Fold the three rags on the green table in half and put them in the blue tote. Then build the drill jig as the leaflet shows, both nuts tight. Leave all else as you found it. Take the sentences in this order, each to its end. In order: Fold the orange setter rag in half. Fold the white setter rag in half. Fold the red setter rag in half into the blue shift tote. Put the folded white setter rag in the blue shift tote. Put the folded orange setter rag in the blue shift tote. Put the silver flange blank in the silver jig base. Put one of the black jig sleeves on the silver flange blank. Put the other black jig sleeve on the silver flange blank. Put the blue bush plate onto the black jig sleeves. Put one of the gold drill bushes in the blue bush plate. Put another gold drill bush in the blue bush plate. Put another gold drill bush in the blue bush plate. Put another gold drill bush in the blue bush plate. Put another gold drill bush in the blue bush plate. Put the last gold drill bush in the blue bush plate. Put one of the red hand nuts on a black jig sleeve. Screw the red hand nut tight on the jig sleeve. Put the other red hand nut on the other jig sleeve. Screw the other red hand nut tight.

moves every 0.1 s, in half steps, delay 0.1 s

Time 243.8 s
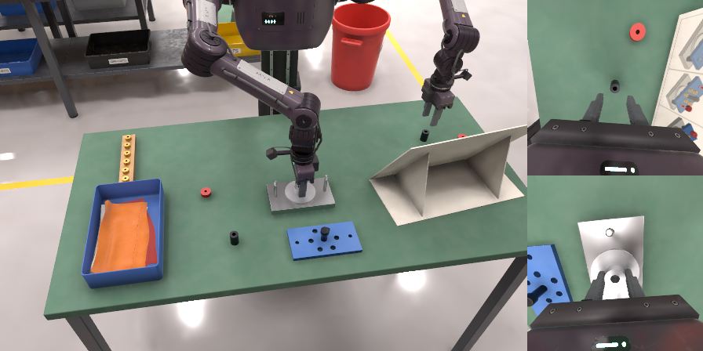C546 R523745472500600500486500599036e461639489 L634733537500600500523500403042e633631604

R498498502500500500510
hold
hold
hold
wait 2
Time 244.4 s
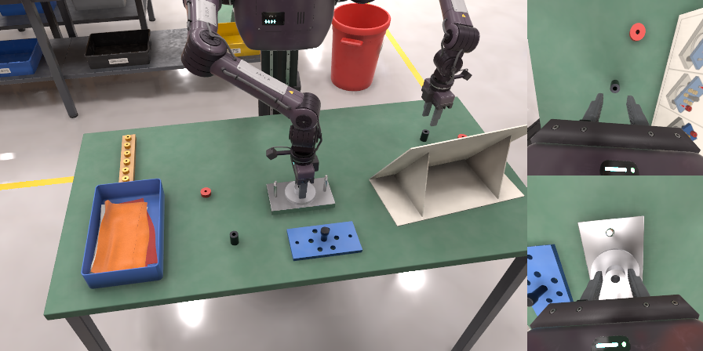C546 R523745472500600500486500599046e461639489 L634733537500600500523500403042e633631604

hold
R500490502
R498478502
R494462499500500498500
R489450496
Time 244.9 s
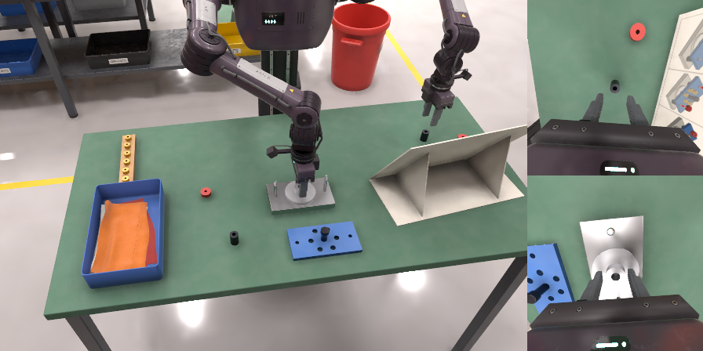C546 R524743472500600500486500599046e461638489 L634733537500600500523500403042e633631604

R478440487
R464438476
R452450466
R441466457
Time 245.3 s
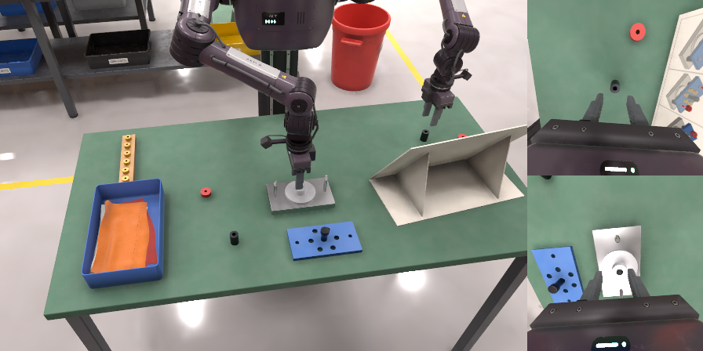C546 R519731468501600500486500599046e454631488 L634733537500600500523500403042e633631604

R438480453e465478501
R435492450
R435498450
R435500450
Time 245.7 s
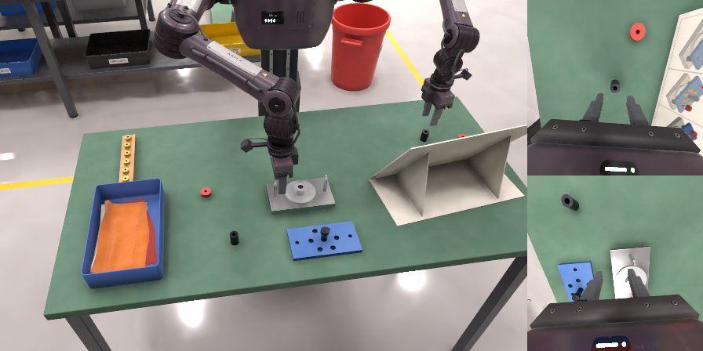C546 R506726458501600500486500599046e446626489 L634733537500600500523500403042e634630604

R434502452
R432506451
R435510450498500500500
R437516450
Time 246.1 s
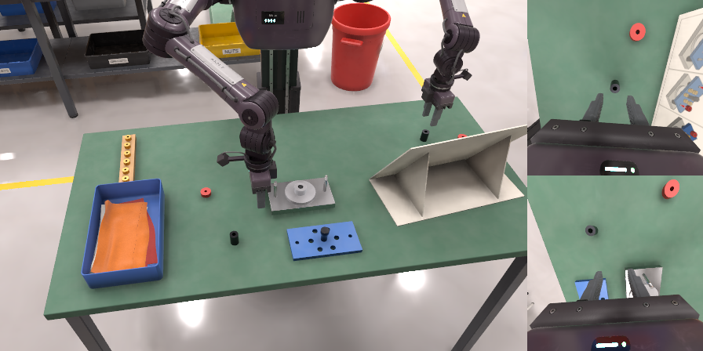C546 R492727446501600501486500599046e440626490 L634733537500600500523500403042e633630604

R440524453
R445534458
R459542471
R473544482
